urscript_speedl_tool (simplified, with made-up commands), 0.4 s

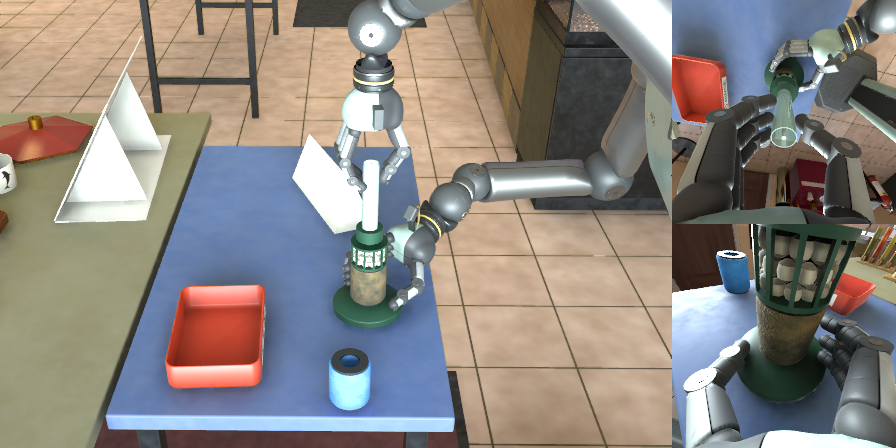R 63 784 1068, -64 30 -71, -77 -19 61, 81, tips 0 -50 145, 23 49 147, 0 49 147, -23 49 146. L 54 562 1060, 0 100 0, 99 0 13, 22, tips 0 21 145, 23 -17 147, 0 -19 147, -23 -17 147. Base. Camera 822, 0 52 85, 100 0 0

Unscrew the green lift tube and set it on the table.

right: speedl(in_tool([0.000, 0.000, 0.000, 0.00, 0.00, 0.00]), a=5)
right: rq_move(81)
right: set_thumb([0.000, 0.000, 0.000])
right: set_index([0.000, 0.000, 0.000])
right: set_middle([0.000, 0.000, 0.000])
right: set_ring([0.000, 0.000, 0.000])
left: speedl(in_tool([0.001, 0.000, 0.000, 0.00, 0.01, -1.74]), a=5)
left: rq_move(243)
left: set_thumb([0.000, -0.015, -0.006])
left: set_index([0.000, 0.006, -0.005])
left: set_middle([0.000, 0.013, -0.004])
left: set_ring([0.000, 0.006, -0.005])
set_base([0.000, 0.000, 0.000])
